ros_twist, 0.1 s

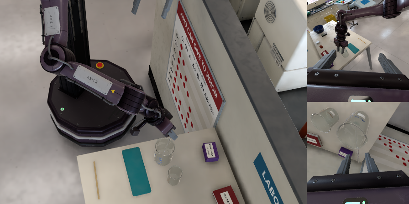R 631 -360 927, 40 26 -88, -87 41 -28, 37. L 383 -118 1194, 18 -88 -44, -95 -5 -30, 110. Camera 856 -1054 2200, -23 51 -83, 87 50 7

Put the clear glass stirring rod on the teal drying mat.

right_twist: {linear: {x: 0.002, y: 0.002, z: -0.016}, angular: {x: 0.00, y: 0.00, z: 0.00}}
right_gripper: {position: 0.037}
left_twist: {linear: {x: 0.000, y: 0.000, z: 0.000}, angular: {x: 0.00, y: 0.00, z: 0.00}}
left_gripper: {position: 0.110}
